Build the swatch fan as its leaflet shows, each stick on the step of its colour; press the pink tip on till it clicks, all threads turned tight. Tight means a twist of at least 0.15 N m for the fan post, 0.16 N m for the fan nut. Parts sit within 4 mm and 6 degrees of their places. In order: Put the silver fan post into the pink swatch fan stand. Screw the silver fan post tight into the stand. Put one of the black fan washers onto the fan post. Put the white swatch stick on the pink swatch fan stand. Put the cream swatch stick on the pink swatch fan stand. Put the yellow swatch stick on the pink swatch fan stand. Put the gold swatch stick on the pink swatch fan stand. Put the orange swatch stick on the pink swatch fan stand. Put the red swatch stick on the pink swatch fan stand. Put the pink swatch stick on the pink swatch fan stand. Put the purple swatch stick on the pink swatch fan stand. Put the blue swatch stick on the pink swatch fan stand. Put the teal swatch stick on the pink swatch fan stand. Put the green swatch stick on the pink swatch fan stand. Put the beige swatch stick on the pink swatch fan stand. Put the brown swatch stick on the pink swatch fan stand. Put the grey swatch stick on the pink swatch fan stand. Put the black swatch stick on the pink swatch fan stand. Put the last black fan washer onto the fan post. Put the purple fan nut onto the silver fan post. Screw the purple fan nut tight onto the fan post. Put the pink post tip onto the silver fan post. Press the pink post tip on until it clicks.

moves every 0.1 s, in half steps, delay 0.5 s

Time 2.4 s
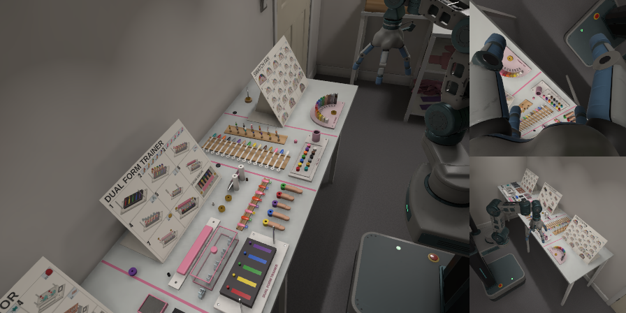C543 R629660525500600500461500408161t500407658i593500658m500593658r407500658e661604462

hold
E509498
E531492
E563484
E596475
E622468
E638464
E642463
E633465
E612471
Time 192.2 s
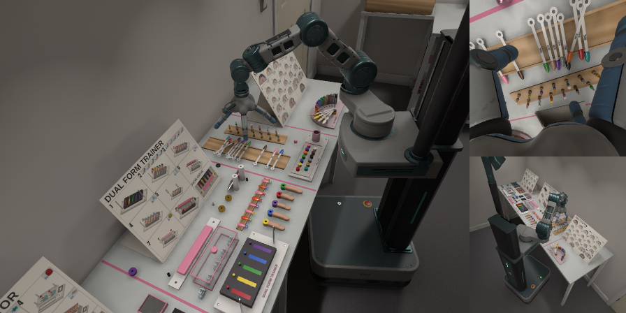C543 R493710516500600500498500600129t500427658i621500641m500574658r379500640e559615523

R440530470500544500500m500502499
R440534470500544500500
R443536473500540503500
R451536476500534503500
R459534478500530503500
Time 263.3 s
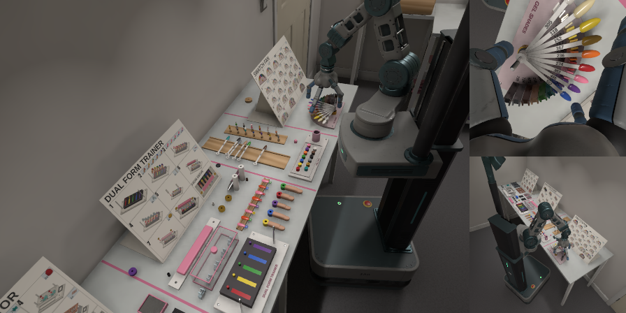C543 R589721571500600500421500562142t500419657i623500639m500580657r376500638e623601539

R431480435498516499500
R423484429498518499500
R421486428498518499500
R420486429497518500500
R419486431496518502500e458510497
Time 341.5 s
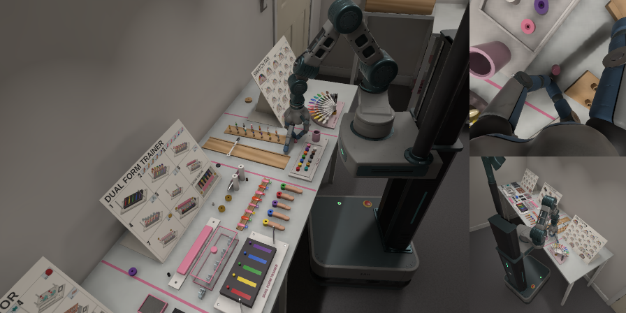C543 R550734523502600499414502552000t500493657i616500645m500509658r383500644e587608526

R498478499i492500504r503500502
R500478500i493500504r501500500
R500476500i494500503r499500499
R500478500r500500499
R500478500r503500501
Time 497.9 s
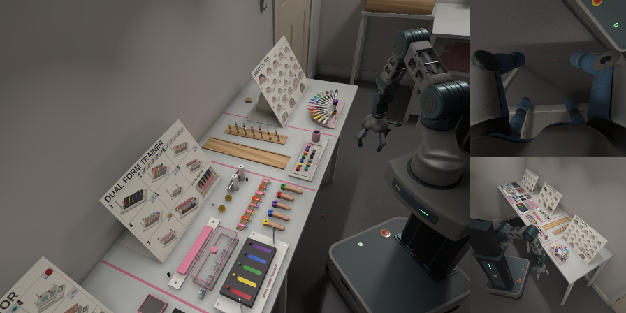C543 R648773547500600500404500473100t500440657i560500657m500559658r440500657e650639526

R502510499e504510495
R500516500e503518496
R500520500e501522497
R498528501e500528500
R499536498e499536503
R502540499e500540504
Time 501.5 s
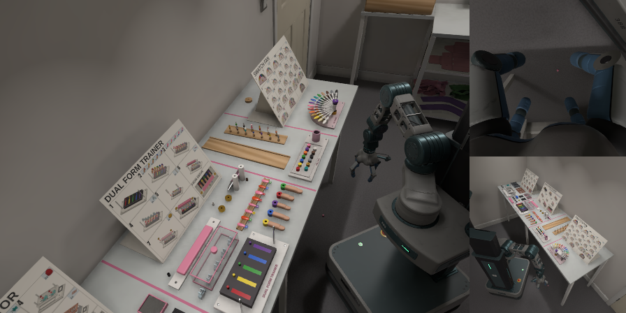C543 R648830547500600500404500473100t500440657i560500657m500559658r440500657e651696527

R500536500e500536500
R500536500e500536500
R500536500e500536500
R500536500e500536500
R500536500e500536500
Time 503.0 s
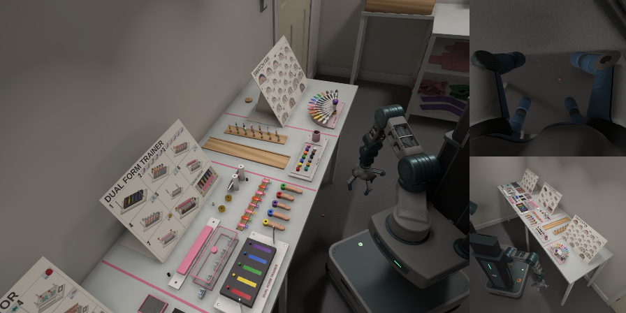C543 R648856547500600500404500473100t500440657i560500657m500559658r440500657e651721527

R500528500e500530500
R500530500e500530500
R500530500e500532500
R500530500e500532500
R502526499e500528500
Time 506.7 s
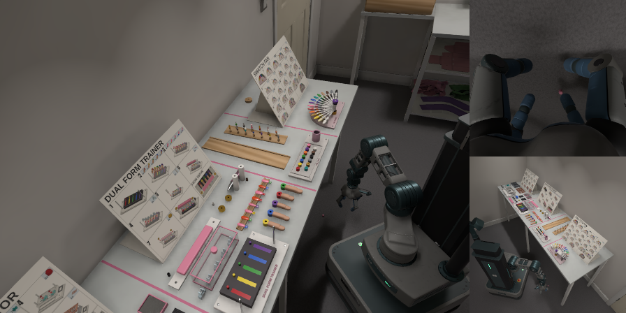C543 R635898549500600500404500473070t500456657i546500657m500545658r454500657e641764528

R443540509t500503500i496500500m500496500r504500500
R458536507t500503500i497500499m500495499r503500499
R472532504t500504499i494500498m500493498r506500498
R486526503t500501500i499500500m500499500r501500500
R494516501t500502499i498500499m500497499r503500499
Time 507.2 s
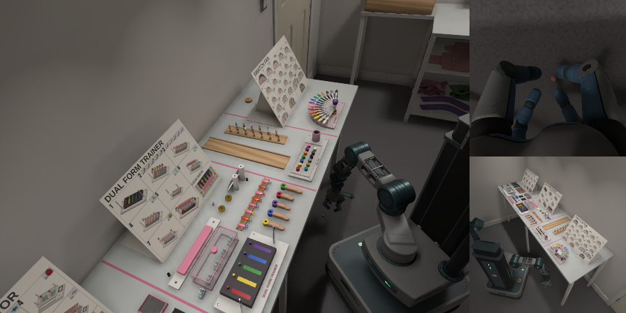C543 R614907552500600499404500473035t500473657i529500657m500528658r471500658e624774528

R500508500t500503499i496500499m500495498r504500499
Rt500499500i501500500m500500501r499500500
R500500500t500502499i497500499m500497499r503500499
Rt500497501i504500502m500504502r496500502
Rt500501500i499500500m500499499r502500500
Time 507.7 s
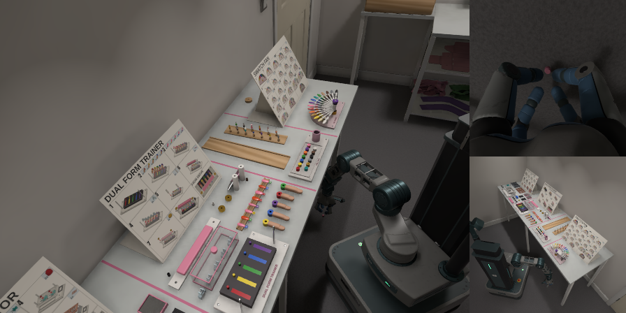C543 R604917553500600499404500473026t500477657i523500656m500522656r477500656e617786527

Rt500502500i496500499m500496499r504500499
Rt500503499m500495498r505500498
R500506500t500498501i502500501m500504501r497500501
R500514500i504500502m500506502r495500502
R500526500
R499532503
R500532500
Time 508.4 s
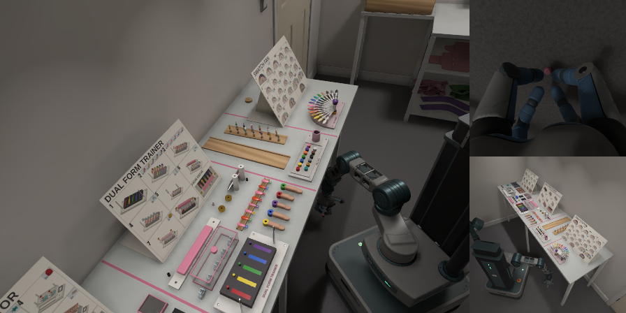C543 R604917553500600500404500473021t500479656i520500656m500518655r480500656e617786527

R500526500
R500518500
R500510500
hold
hold
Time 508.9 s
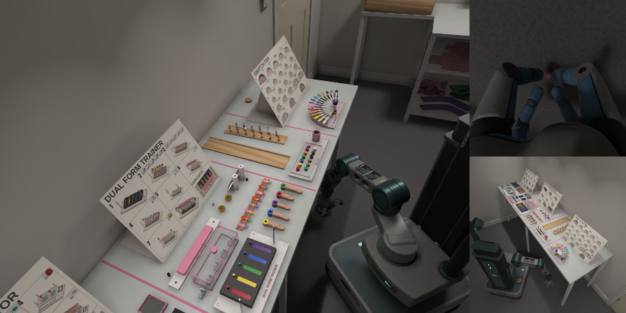C543 R604922553500600499404500473027t500476657i523500657m500523657r477500657e617791526

hold
R500504500
R500508500
R500510500
R500508500
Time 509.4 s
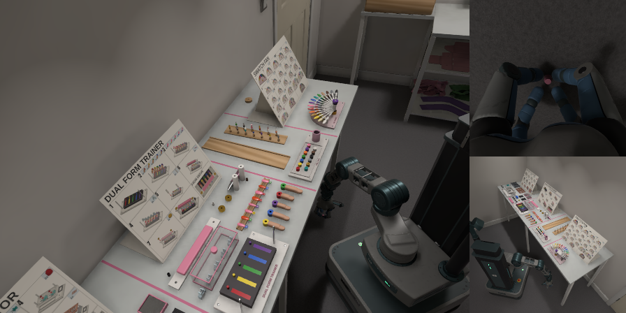C543 R604926553500600500404500473028t500476657i523500657m500523657r477500657e617796526

R498506501
R498504501
R500504500
hold
R500502500
R500502500
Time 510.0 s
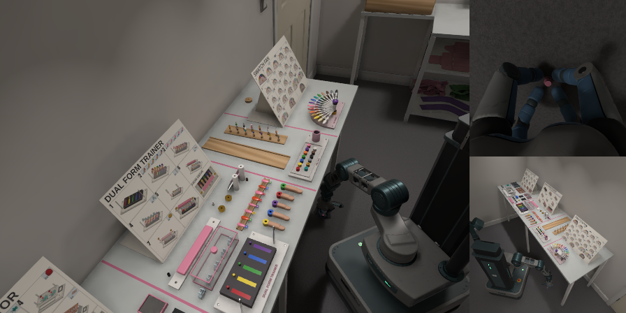C543 R604928553500600500404500473028t500476657i523500657m500523657r477500657e617798525

R500504500
R500504500
R500500500
hold
hold
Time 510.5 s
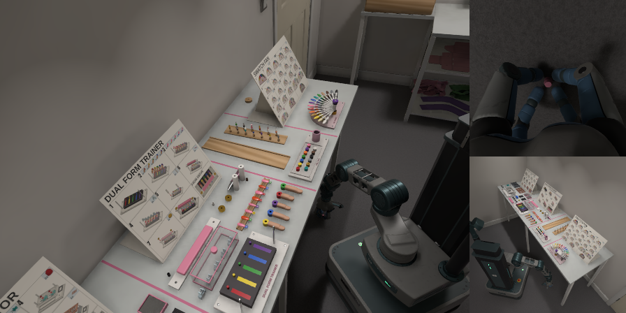C543 R604929554500600500404500473028t500476657i523500657m500523657r476500657e617799525

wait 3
R500500500502500499500t500503500i497500500m500497500r503500500
Rt500502500i497500499m500497499r503500499
Rt500504498i492500497m500493497r508500497
Rt500504498i493500497m500493497r507500497
Ri494500498
Rt500498501i503500501m500503501r497500501
Rt500501500i499500500m500499500r501500500
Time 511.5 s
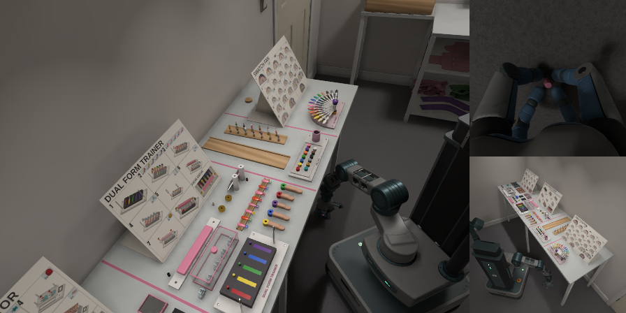C543 R604929553500600500404500473026t500478657i522500657m500522657r477500657e617799525

Rr502500500
Rr503500499
R500498500t500499500i501500500m500501500r499500500
R500498500498500501500t500496501i506500502m500506502r494500502
R500498500t500494502i508500503m500508503r492500503
hold
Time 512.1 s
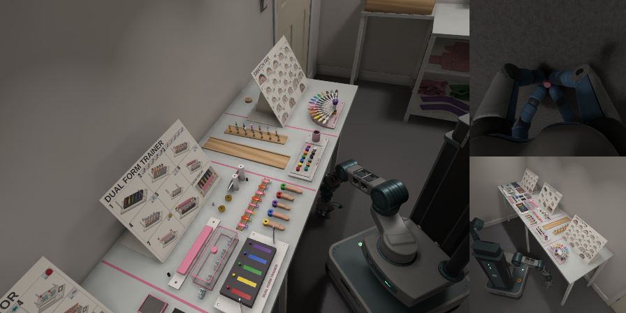C543 R604929553500600501404500473018t500480656i517500655m500517655r482500655e617799525

hold
Rt500502500i498500500m500499500r501500500
Rt500505500i495500500m500495500r505500500
R500502500
Rt500505500i495500500m500496500r505500500
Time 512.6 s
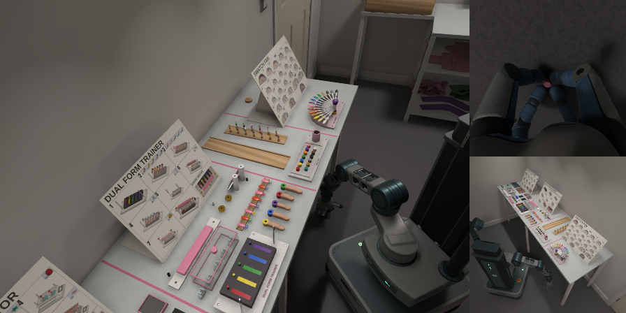C543 R604929553500600500404500473022t500479656i520500656m500520656r480500656e617799525

Rt500505500i495500500m500495500r505500500
Rt500505500i495500500m500495500r505500500
Rt500505500i495500500m500495500r505500500
R499500503502500499500t500501500i494500499m500499500r502500500
Rt500502499i496500498m500497499r502500499
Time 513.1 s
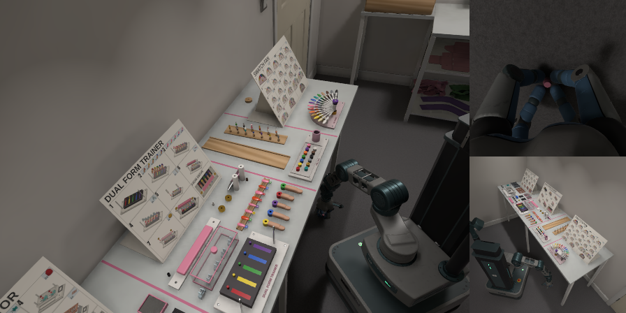C543 R604929553500600500404500473018t500481657i518500658m500518657r482500657e617799525

Rt500505497i492500496m500492496r507500496
Rt500506497i491500495m500491495r509500495
Ri492500496
Rm500492496
R500494500
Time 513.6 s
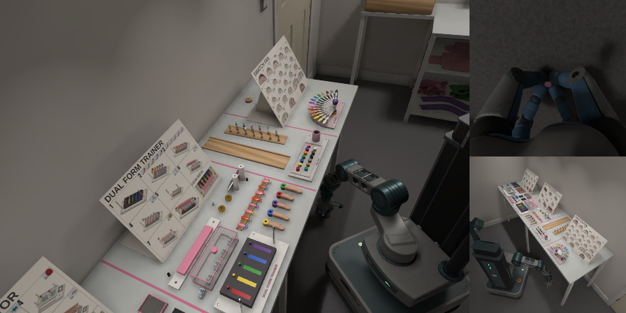C543 R604929554500600500404500473012t500485658i515500659m500516658r485500658e617799525

R502488499
R504476500
R506466499
R514454497
R525448495
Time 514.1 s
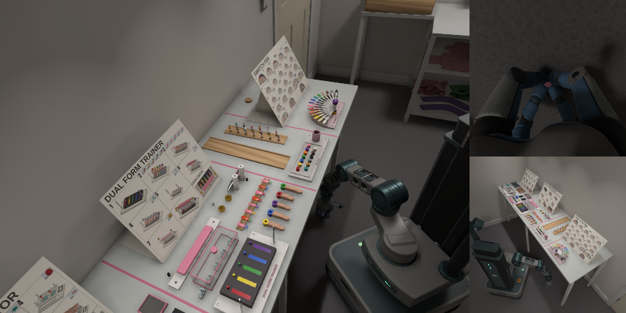C543 R604929554500600500404500473009t500486657i514500658m500514657r486500657e617798525

R538444495
R548446492
R558452488
R560458489
R565462489
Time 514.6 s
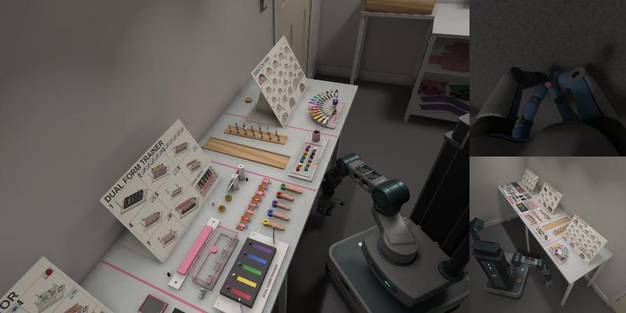C543 R607920553500600501404500473009t500486657i514500658m500514657r486500657e617790527

R567464488
R567468488
R567470488
R565472489
R559474490
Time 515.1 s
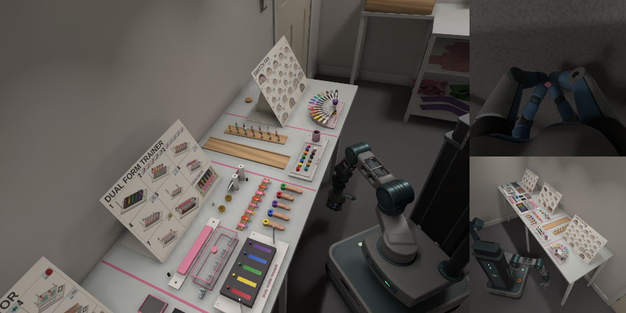C543 R621907551500600501404500473009t500486657i514500658m500514657r486500657e627775529

R548480492
R537484493
R525488495
R514494497
R506498499
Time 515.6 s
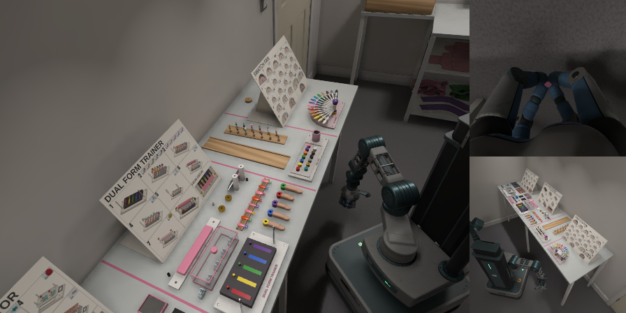C543 R638899548500600500404500473009t500486657i514500658m500514657r486500657e641765529

hold
hold
hold
R500496500
R500484500e504486495
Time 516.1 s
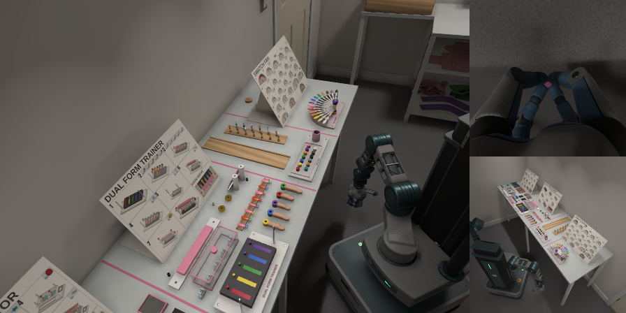C543 R646896546500600500404500473009t500486657i514500658m500514657r486500657e648761528

R500466500e505468497
R501454502e503454501
R498448501e500448500
R499442498e501444497
R499444498m499493496e501446497
R500454500m499493496e501454502
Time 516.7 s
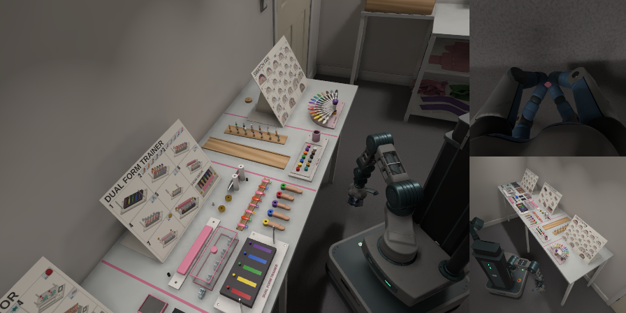C543 R646893546500600500404500473009t500486657i514500658m500514657r486500657e649759527

R500468500m499493496e500468504
R500484500m499493496e498486505
Rm499493497
Rm499493497
Rm499493497
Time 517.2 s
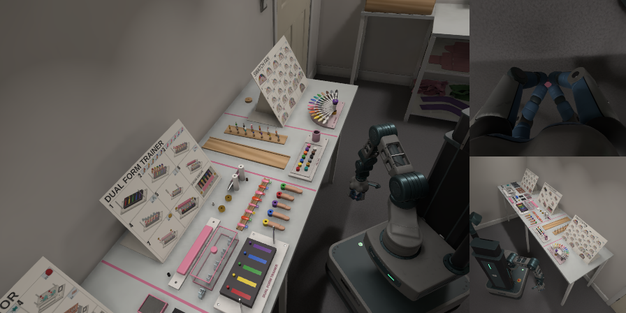C543 R646877547500600500404500473009t500486657i514500658m500514657r486500657e649743527

Rm499492497
Rm499492496
R500496500m499492496
R500492500m499492496e500494500
R500484500m499493496e500484500
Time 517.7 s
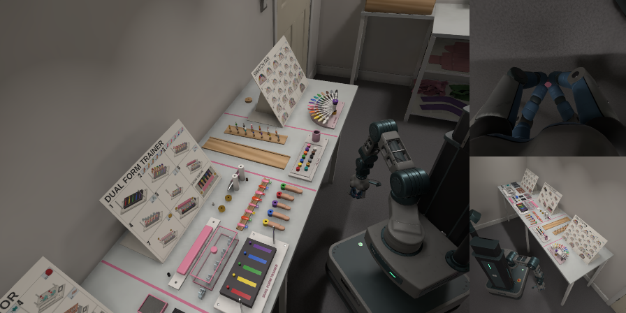C543 R646876547500600500404500473010t500486657i514500658m500515657r486500657e649741528

R500478500m499493496e500478500
R500472500m499493496e503472501
R500466500m499493497e500466500
R500460500m498493497e501460502
R500456500m498493497e500456500
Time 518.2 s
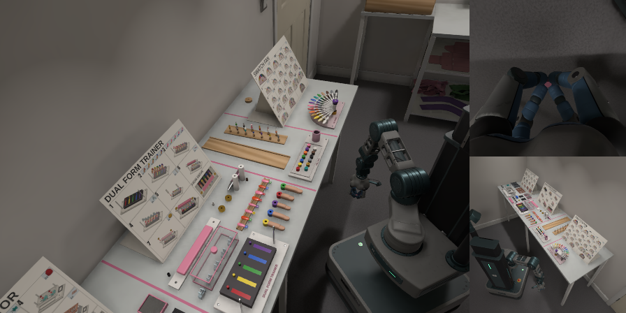C543 R646874546500600500404500473009t500486657i514500658m500514657r486500657e649740527

R501448502m498492496e502450499
R500444500m498492496e501444497
R499448498m498492496e501448497
R500452500m498492497e500454500
R500454500m498492497e501454502
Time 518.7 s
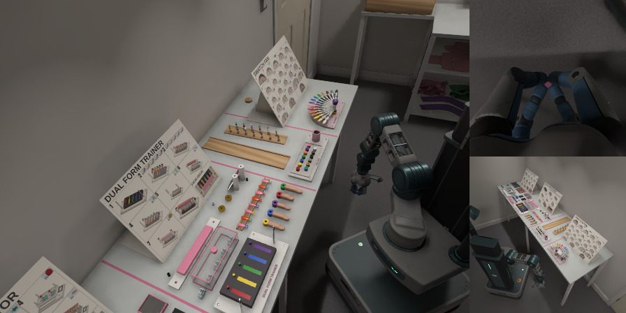C543 R646864546500600500404500473010t500486657i514500658m500515657r486500657e649729527

R500452500m498493497e500452500
R500452500m498492496e500454500
R500454500m498492496e500454500
R500456500m498492496e501456502
R500456500m498492496e501456502
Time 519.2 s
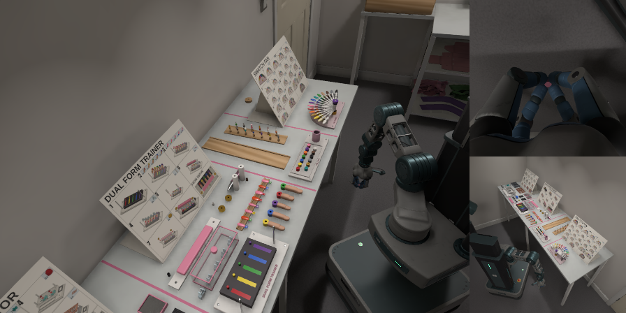C543 R646851547500600500404500473009t500486657i514500658m500514657r486500657e649718527

R500454500m498492496e500454500
R500452500i493500496m498492496e500452500
R500452500m498492496e500452500
R500456500m498492496e500456500
R499456498m498492496e500456500
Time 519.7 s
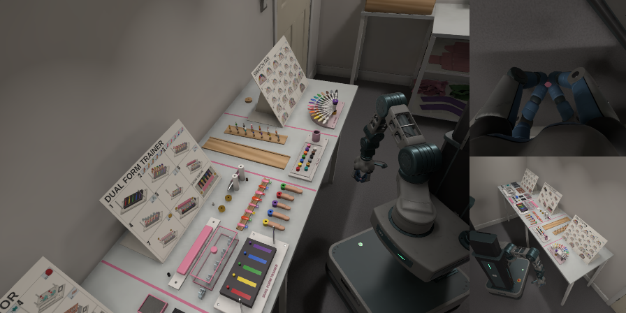C543 R646839547500600500404500473009t500486657i514500658m500514657r486500657e649705527

R500456500i493500497m498492496e501456502
R500454500m498492496e501456502
R500454500m498492496e502454499
R500452500m498492496e502454499
R500454500m498492496e500454500
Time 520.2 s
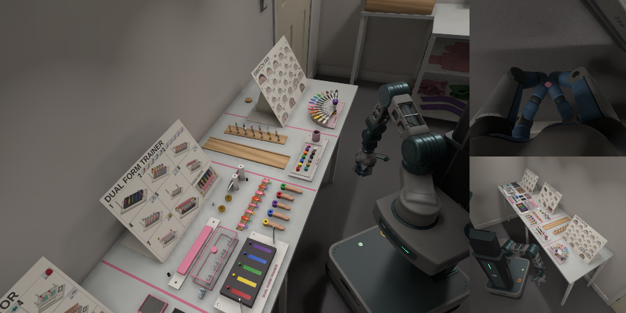C543 R646825547500600500404500473009t500486657i515500657m500514657r486500657e649691527

R500454500m498492496e499454503
R500454500m498492496e501454502
R500454500m498492496e500456500
R500456500m498492496e500456500
R500454500m498492496e500456500
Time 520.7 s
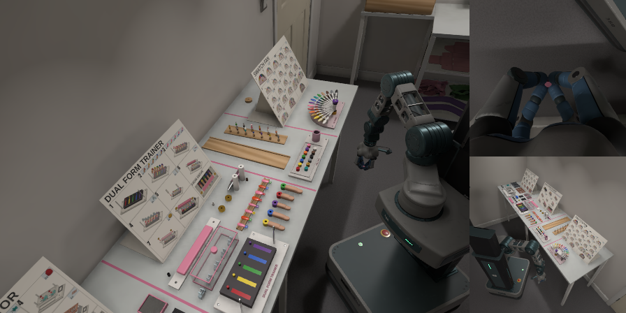C543 R646814547500600500404500473009t500486657i515500658m500514657r486500657e649681527

R500454500m498492496e500454500
R500454500m498492496e500454500
R499456498m498492496e500456500
R500454500m498492496e501456502
R500452500m498492496e501454502
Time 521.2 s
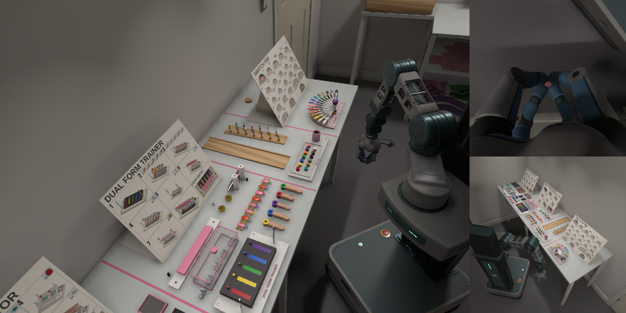C543 R646802547500600500404500473009t500486657i515500658m500514657r486500657e649669527

R500454500m498492496e500454500
R500456500m498492496e500456500
R500460500m498492496e501460502
R500464500m498492496e500464504
R500470500m498492496e499468503
